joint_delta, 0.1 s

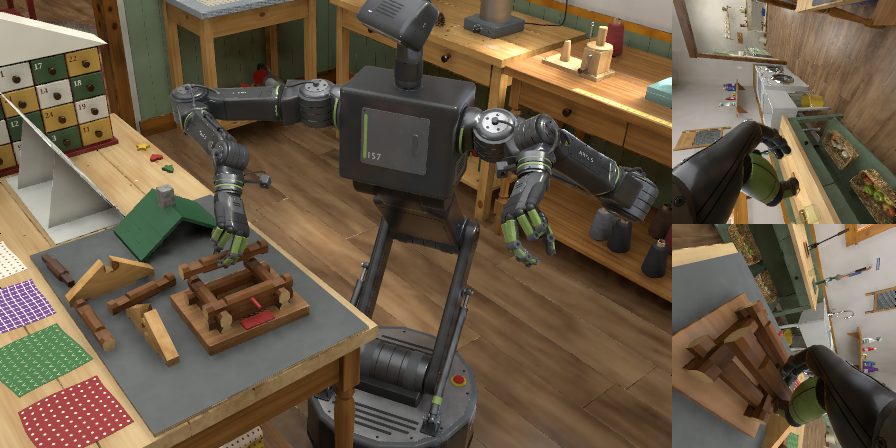R joints 80 74 -83 128 56 -51 -3, 467 -255 129, 44 -29 -85, 54 84 0, 20, tips 15 29 124, 24 64 126, 6 64 125, -10 43 56, -22 42 51. L joints 59 73 -23 127 58 -93 -9, 443 395 310, 35 61 -71, -86 50 0, 35, tips 15 -22 124, 24 -72 126, 6 -72 125, -10 -40 66, -21 -39 59. Torso joints 368. Base. Camera 1560 492 1049, -77 -34 -54, -40 92 0

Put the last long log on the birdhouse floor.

R494504497502498508495485t504527490i498485495m500489495r500500500l500500500 L500500500500500500500499t500500500m501499500r500500500l500500500 B500500500
